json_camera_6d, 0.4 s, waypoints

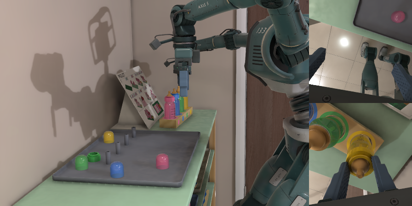R 150 -83 2104, 4 98 21, -45 -17 88, 37. L 88 -41 1148, 3 98 19, 12 -19 97, 110. Base. Camera 468, -3 -98 -19
{"right": {"position": [0.150, -0.083, 2.104], "rotation": [-0.893, 0.125, -0.433, -0.450, -0.170, 0.877], "gripper": 0.037}, "left": {"position": [0.088, -0.041, 1.148], "rotation": [-0.993, 0.004, 0.122, 0.119, -0.193, 0.974], "gripper": 0.110}, "base": [0.000, 0.000, 0.000]}

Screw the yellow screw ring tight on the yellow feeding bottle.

{"right": {"position": [0.148, -0.079, 2.110], "rotation": [-0.883, 0.129, -0.451, -0.467, -0.159, 0.870], "gripper": 0.027}, "left": {"position": [0.085, -0.042, 1.152], "rotation": [-0.992, 0.008, 0.123, 0.119, -0.188, 0.975], "gripper": 0.110}, "base": [0.000, 0.000, 0.000]}
